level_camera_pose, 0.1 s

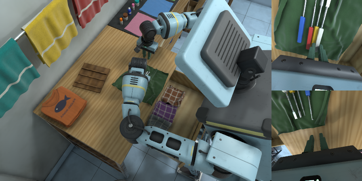R 49 955 751, 1 100 0, -88 1 48, 19. L 1 982 558, 0 100 1, 86 0 -51, 12. Base. Camera 1811, -1 88 48, 100 2 0
R512739438501600500412501548019 L500746390500600501586500449012 B500500500

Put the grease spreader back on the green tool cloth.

L500746390500600501586500449009
